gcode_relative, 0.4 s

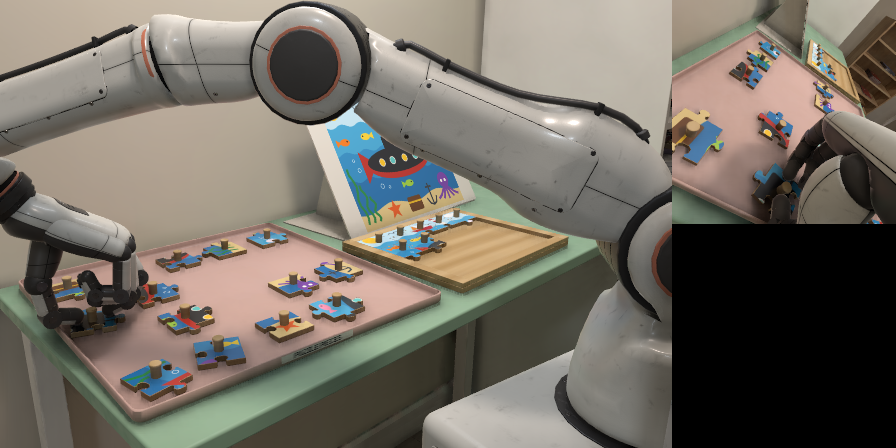R 585 397 10, 0 1 -100, 1 -100 -1, 9, tips 24 45 154, 25 88 156, 9 61 105, -14 57 94, -30 55 85. Base. Camera -204 538 374, 80 -53 -30, -55 -83 -1

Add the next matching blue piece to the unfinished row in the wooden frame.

G91 G1 X-1.0 Y-0.2 Z2.5 A-0.1 B0.0 C-0.5 S7.1
M100 (thumb) -0.1 1.9 1.0
M100 (index) 0.6 -2.8 0.3
